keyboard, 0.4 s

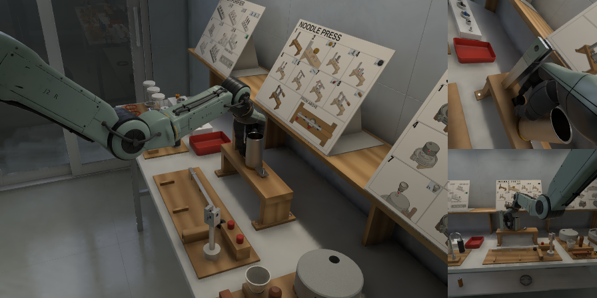R 84 601 1102, 0 100 0, 52 1 86, 16, tips 17 31 149, 24 79 151, 8 54 84, -14 50 75. Camera 746, 1 49 87, 100 -2 0

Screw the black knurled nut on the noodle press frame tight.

> x16 thumb -6 13 -1 index 7 -12 -1
